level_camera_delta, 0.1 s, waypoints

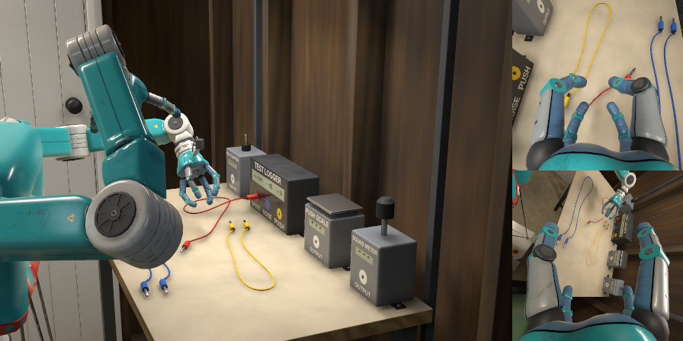R -212 236 1161, 10 62 78, 98 -18 2, 126, tips 0 -73 123, 72 0 123, 0 72 123, -72 0 123. L -134 530 1631, 34 70 -63, -39 -51 -77, 46, tips 0 30 123, 30 0 123, 0 -29 123, -30 0 123. Base. Camera 632, 0 27 96, 100 0 0

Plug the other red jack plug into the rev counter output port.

R500499500 L490500480501519501501t500500500i500500500m500500500r500500500 B501500500
